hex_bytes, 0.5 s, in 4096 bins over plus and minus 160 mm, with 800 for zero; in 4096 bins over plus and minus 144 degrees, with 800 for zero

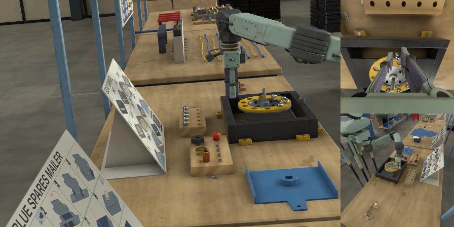R 171 495 1803, -1 100 0, 1 0 100, 18. Base. Camera 614, -3 29 96, 100 9 0

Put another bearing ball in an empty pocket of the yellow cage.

376A817ED800800800FFF800800800
